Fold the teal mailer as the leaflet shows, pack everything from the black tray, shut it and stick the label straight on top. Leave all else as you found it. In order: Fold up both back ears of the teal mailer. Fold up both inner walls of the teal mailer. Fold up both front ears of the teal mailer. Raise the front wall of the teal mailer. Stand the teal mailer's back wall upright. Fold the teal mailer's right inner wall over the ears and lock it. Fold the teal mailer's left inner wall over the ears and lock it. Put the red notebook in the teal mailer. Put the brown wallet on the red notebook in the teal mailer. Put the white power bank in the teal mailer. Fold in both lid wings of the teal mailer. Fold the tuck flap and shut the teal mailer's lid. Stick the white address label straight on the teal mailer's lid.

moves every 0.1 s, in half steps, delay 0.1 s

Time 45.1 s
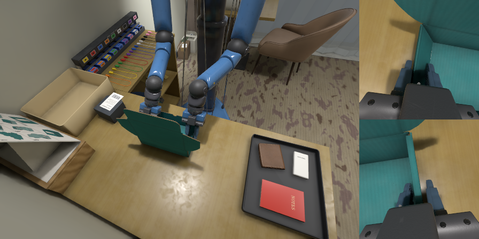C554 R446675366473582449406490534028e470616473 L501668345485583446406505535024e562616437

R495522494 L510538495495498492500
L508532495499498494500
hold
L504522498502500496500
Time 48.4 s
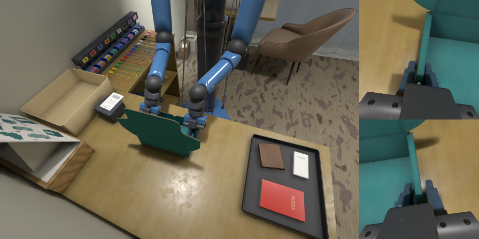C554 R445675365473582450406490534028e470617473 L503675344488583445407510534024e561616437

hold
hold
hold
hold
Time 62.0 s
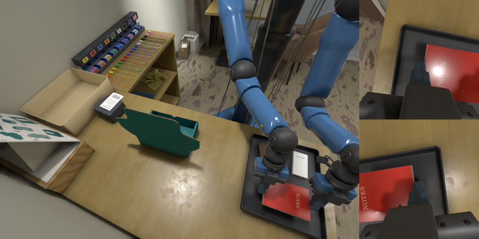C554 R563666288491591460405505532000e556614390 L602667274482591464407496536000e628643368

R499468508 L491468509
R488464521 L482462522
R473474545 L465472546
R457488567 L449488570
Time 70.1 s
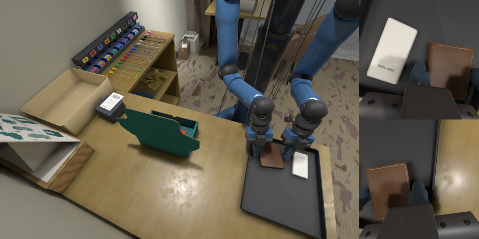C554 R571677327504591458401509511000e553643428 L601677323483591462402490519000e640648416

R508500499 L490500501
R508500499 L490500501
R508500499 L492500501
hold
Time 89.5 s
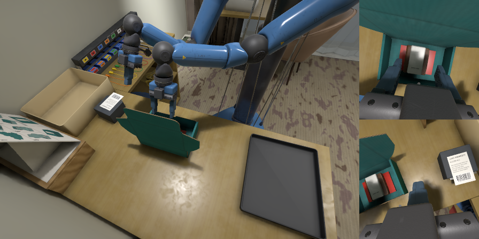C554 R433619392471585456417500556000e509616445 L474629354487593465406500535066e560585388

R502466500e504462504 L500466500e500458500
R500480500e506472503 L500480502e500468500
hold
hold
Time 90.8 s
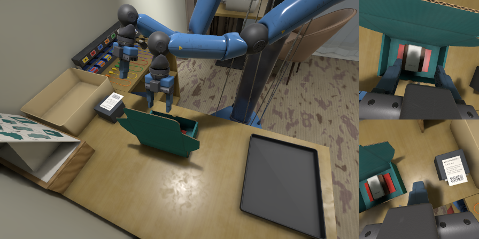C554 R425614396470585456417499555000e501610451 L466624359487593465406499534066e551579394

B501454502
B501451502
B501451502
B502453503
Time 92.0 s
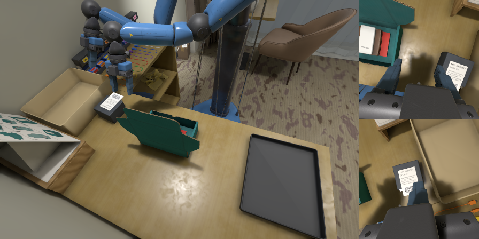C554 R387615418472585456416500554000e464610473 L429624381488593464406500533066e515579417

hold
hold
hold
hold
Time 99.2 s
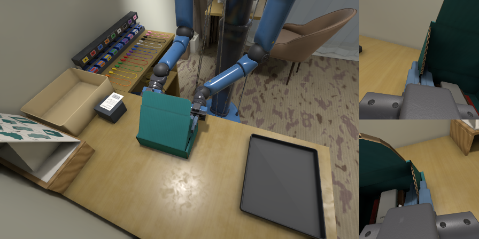C554 R449649366465538414408503538006e499619490 L500652346470497405405496530006e584619429

L500502500500500500500
hold
hold
L500500498
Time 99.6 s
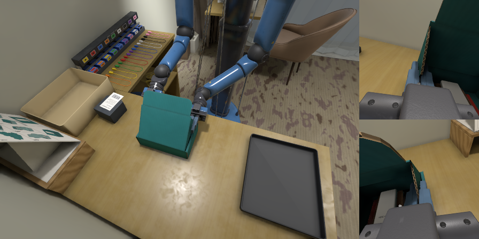C554 R449650366465537414408503538006e499619491 L500653346469497405405497531006e584619429

hold
R498502500
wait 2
R498502500502500498511
hold
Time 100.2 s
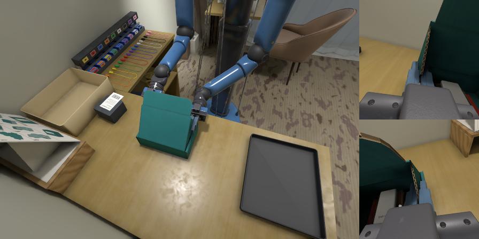C554 R449650367465537414408503538006e499619491 L500653346469497405405497531006e584619429

hold
hold
R502498502500498500500
R505492512500496504500
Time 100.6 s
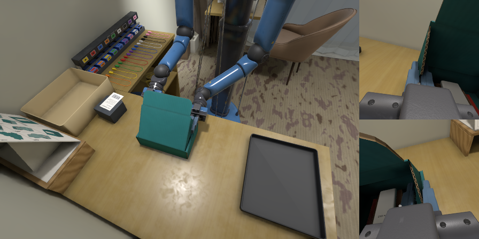C554 R449650367466538414408503538017e499619491 L500653346469497405405497531006e584619429

R509486527503492506500
R517476544503488510500
R506466552512482515506
R478456543529472523500
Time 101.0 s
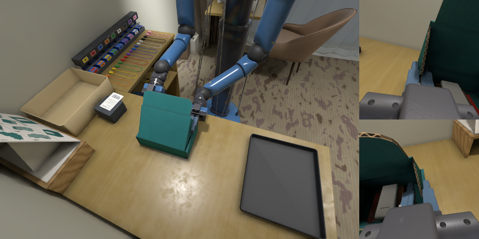C554 R451645376471540413404494529017e503618498 L500653346469497405405497531006e584619429

R458446525540464532514
R449442507544462536500
R453444493544462540511
R471444477541460544500
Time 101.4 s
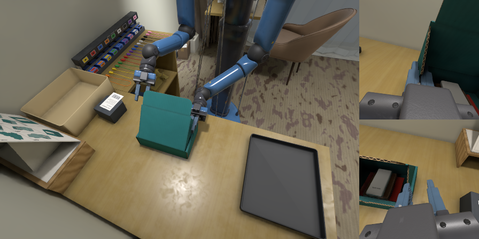C554 R443634379481557420405468500037e497619487 L500652346469497405405497531006e584619429

R486444465539458546507
R492444463537458546500
R500446460535458547505
R517448456533456545500
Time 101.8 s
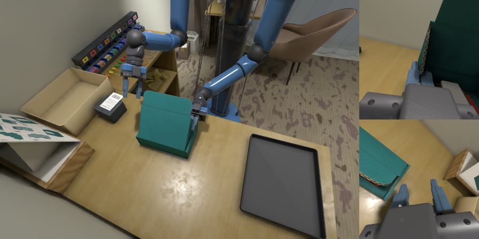C554 R439622372482572433428444459050e487616469 L500652346469497405405497531006e584619429

R547460455528462537500
R586480457519474524500
R612496460511482513500
R619500461507484509500
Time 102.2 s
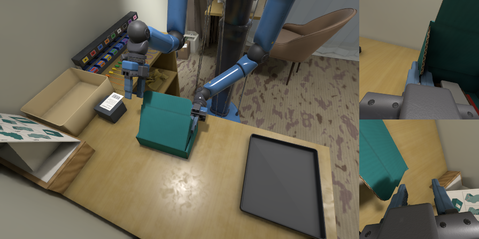C554 R453615362479579443456440433050e489613458 L500653346469497405405497531006e584619429

R621500461507484509500
R621502461507484509500
R604506471507486507500
R570514493506490503500
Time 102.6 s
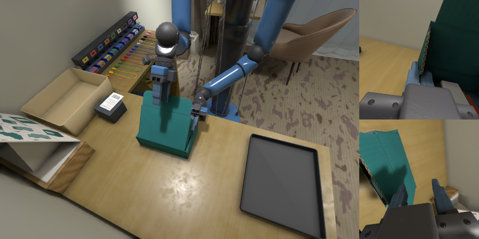C554 R482616353480581445470441425050e497611453 L500653346469497405405497531006e584619429

R538524514504494502500
R518530522500498500500
R508530521498500500500
R504538518498500500500
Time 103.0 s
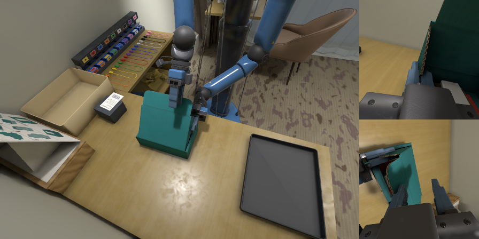C554 R488620356480581445473442423048e499613458 L500653346469497405405497531006e584619429

R503544512498500500500
R500548504498500500500
R498546500496500500500
R498542498
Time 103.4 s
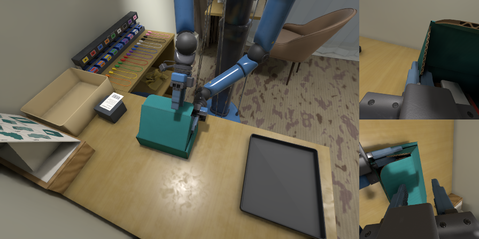C554 R489628358480580443473440425049e499615465 L500653346469498405405497531006e585619429

R498536498 L500498500498498502512
R498528500500500500500
R498518500 L501496506496500500500
L506496517496502496500
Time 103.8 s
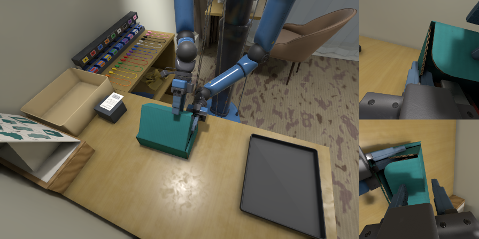C554 R488634358479579442474438426049e499616466 L500653346469498405405496531006e585619429

R498506500 L514498537495506494500
L524502560497512490500
L538498558509510487491
L559492530529498485500
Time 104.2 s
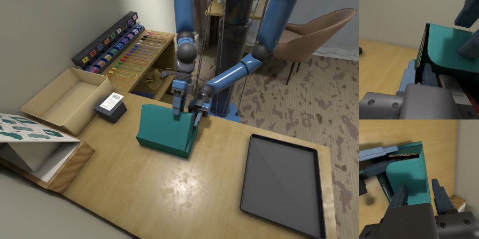C554 R489635358479579442473439426050e499616467 L504653356463499407407502537018e597619434

L569488507545490485482
L561492491546494483500
L550494479542504481500
L541494473536510482500
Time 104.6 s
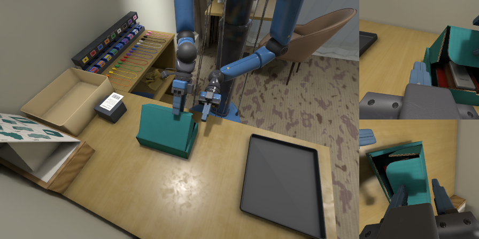C554 R489635358479579442473439426050e499616467 L518650357468532411406503535000e610616441

L517498470521520486500
L492504467503530490500
L484506465495532490500
L482508466495532490500
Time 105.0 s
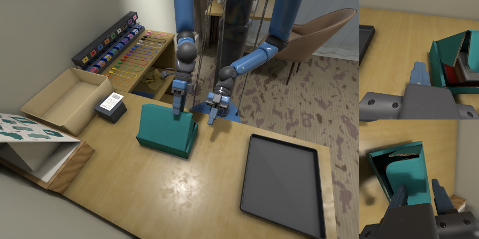C554 R489635358479579442473439426050e499616467 L521650350458545422414507551000e607616446

L482506466493532493500
L482506468493532495500
L483506470493532495500
L483508472493530493500
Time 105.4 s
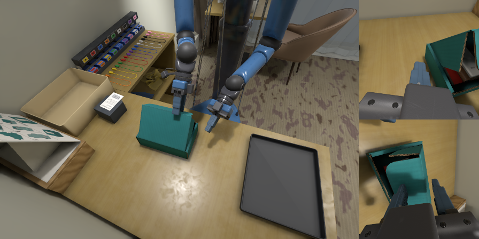C554 R489635358479579442473439426050e499616467 L517651342442544432429514569000e599617444

L481508470491532493500
L478508466491538493500
L476508460489542491500
L473510457489546491500
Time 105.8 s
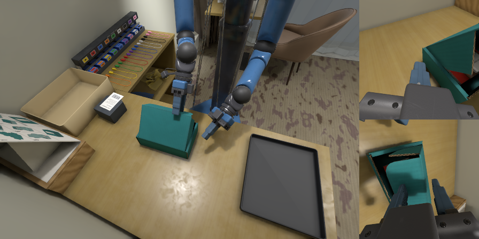C554 R489635358479579442473439426050e499616467 L513653335428544446450522584000e591619435

L470514449487556489500
L468514441485564488500
L470514441484564486500
L474516444484562486500
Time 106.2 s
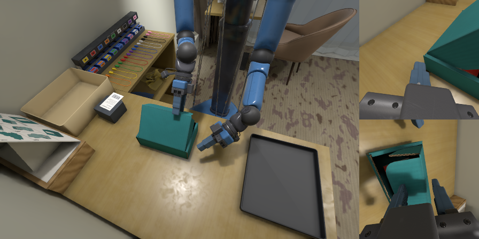C554 R489635358479579442473439426050e499616467 L506656323414546476492535593000e581616408

L466518459487554489500
L450520479491542491500
L440522502495524492500
L440520522498510496500
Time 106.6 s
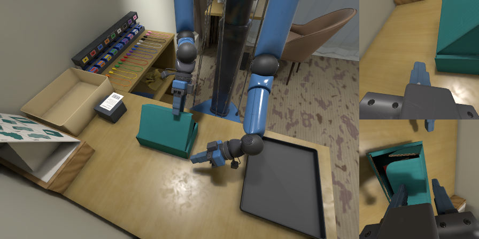C554 R488635358479579443473439425050e499616467 L495660316414551504530542586000e572604385

L453520531
R498502498 L473516529
L488512521
L495506513
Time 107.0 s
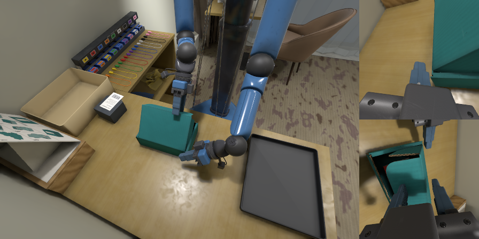C554 R489635358479579442473439426050e499616467 L489664322415552505531542585000e569605387

L499504508
hold
hold
hold
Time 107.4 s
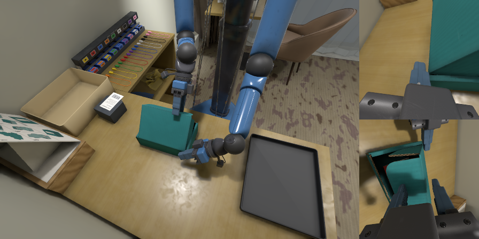C554 R488635358479579443473439425050e499616467 L488664322415552505531543585000e570606388

R498506498496500502500
R498512500492500503500
R498520504486500503500
R499526506483500506500
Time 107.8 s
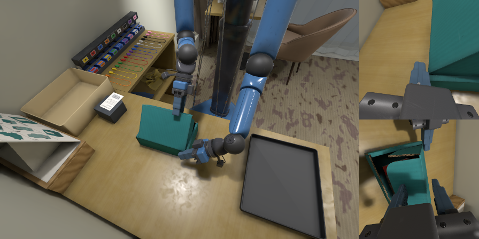C554 R489637358478575438475434429050e499617471 L488664322415552505531543585000e570606388

R499532506479502508500
R496534504477502509500
R498534504477500509500
R499532506477500509500 L500506504
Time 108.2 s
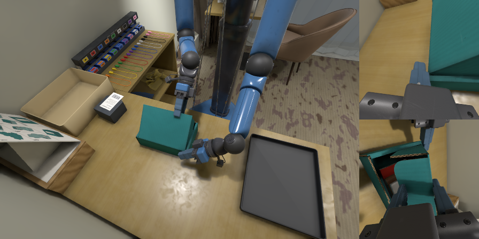C554 R489643360473563427479423440050e499619481 L488663323415552505531543585000e570606388

R499532508479500506500
R501532508481500506500
R501530508483500506500
R501530508487500505500
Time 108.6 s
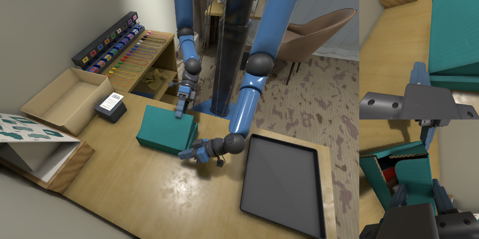C554 R490650362470550419483414452051e499619489 L488663323415552505531543585000e570606388

R500526504492500503500
R498518500
R498508498
hold
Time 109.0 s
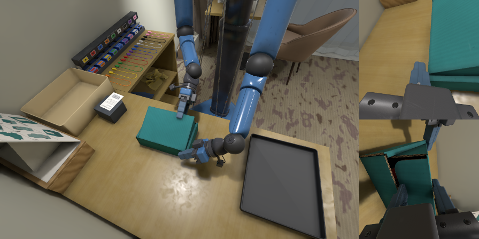C554 R490653363470547417485412456051e499619491 L488663323415552505531543585000e570606388

hold
R498506500500500500492
R498508500500500500485
R498508502
R498508502
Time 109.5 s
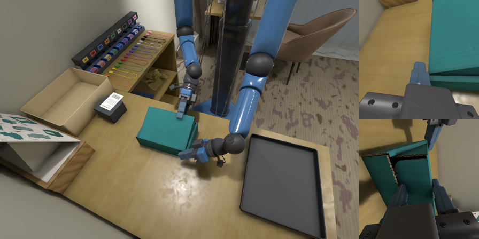C554 R490654364470547417485412456040e499619491 L488663323415552505531543585000e570606388

hold
hold
R498502500504502498500
R498502502508502497503
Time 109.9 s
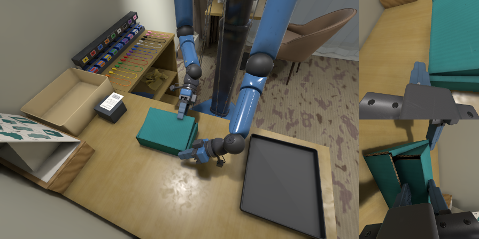C554 R490655364470548417484412455037e499619491 L488663323415552505531543585000e570606388

R498502504513500495500
R501502506521500492507
R501502508529500489500
R503506510531500489513
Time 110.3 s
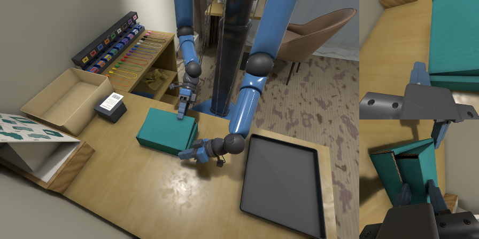C554 R490655365472560424480420444036e499619488 L488663323415552505531543585000e570606388

R503516512527500491500
R505528512521500492500
R505536512
R503534508504500500500
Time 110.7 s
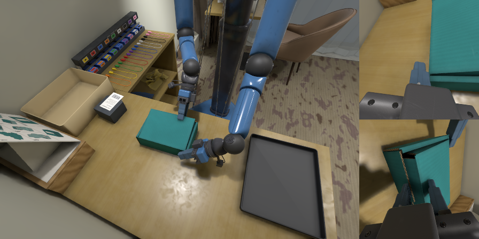C554 R491660368477574437475433431049e499619485 L488664323415552505531542585000e570606388

R500532504
R500526502
R500518500
R500512500
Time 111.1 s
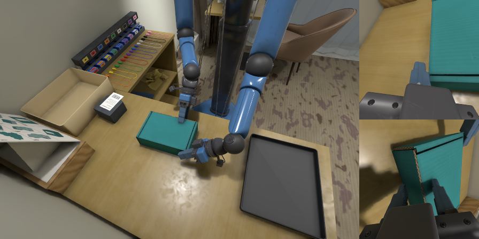C554 R492666368477574437475433430050e499619485 L488664323415552505531542585000e570606388

R500510500
hold
hold
R500492500 L503498494
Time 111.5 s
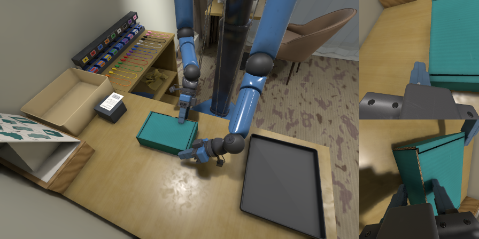C554 R492666368477573436475432431050e499619485 L488664323415552505531542585000e570606388

R500468500 L506488485
R500426498 L512452477
R492400503500502500491 L518420476
R455418527 L517424486
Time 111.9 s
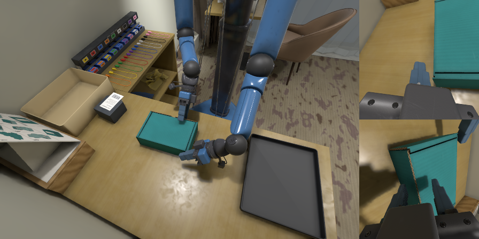C554 R491655368477574437475433430049e499619485 L490657319415552505531542585000e571606388

R413450551502504500500 L512446495
R390476564502506498500 L504472498
R380488567500506500500 L500490498
R380494567502506500500
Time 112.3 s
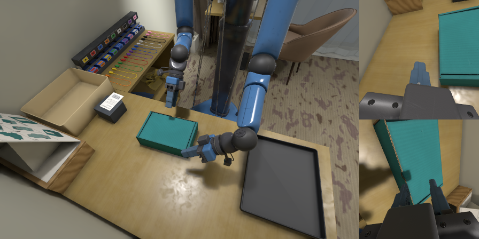C554 R472645380476575438472434430040e500619494 L492647318415552505531542585000e572606388

R382496567502508500500
R383494569502508502500
R381494569502508502500
R381494569
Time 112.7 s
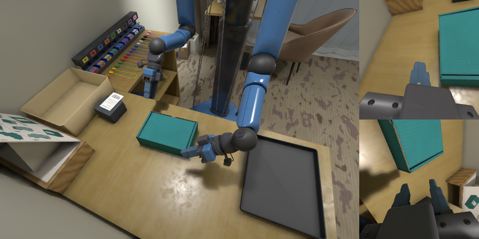C554 R446644395473576441469435431040e503619495 L492647318415552505531542585000e572606388

R378494567500506500500
R378496567502508500500
R380496567502508500500
R390498564502506502500
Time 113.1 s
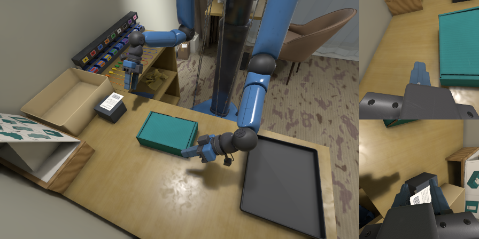C554 R420642410471576442466435432040e497619489 L492647318415552505531542585000e572606388

R405504556502506502500
R441514534
R479520512
R496514502
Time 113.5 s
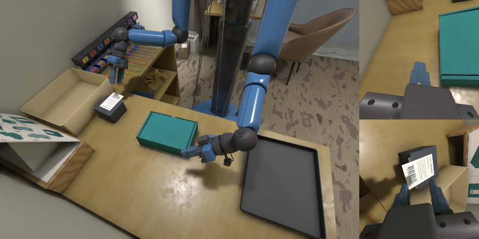C554 R403644419470576443464435433040e491619486 L492647318415552505531542585000e572606388

hold
hold
hold
hold
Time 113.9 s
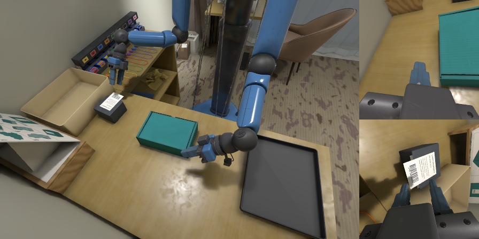C554 R403645419469576443464436433040e491619486 L492647318415552505531542585000e572606388

hold
hold
L498500502
hold
hold
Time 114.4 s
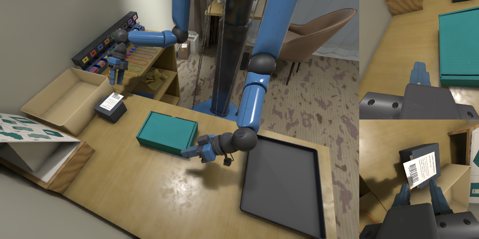C554 R403645419469576443464436433040e491619486 L492647318415552505531542585000e572606389

hold
R500508500
R500518500
R500530496
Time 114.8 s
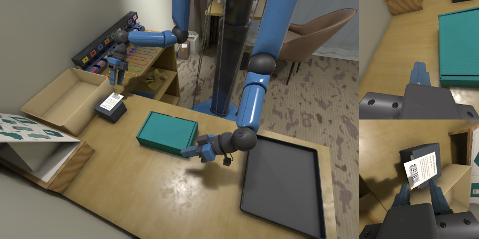C554 R403647419469576443464436433040e492619487 L492647318415552505531542585000e572606389

R497540492
R492540485
R488536479
R486530477
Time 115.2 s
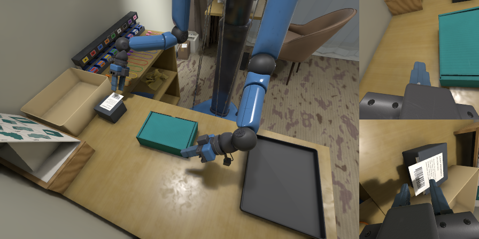C554 R401656416469576443464436433040e490618486 L492647318415552505531542585000e572606389

R488528479
R492520485
R497510490
R495502490
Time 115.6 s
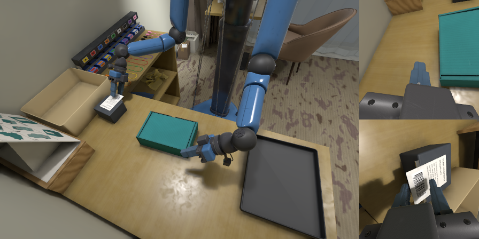C554 R399661412469576443464436433040e488618484 L492648318415552505531542585000e572606389

R495496490
R497490494
R500484500
R500482504
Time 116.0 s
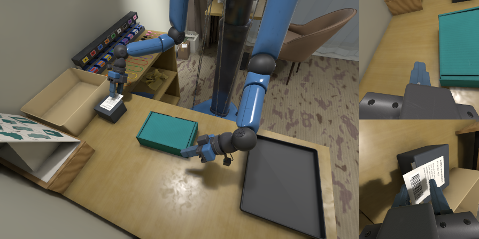C554 R399658411469576443464436433040e487618483 L492647318415552505531542585000e572606389

R503484506
R502488504
hold
hold
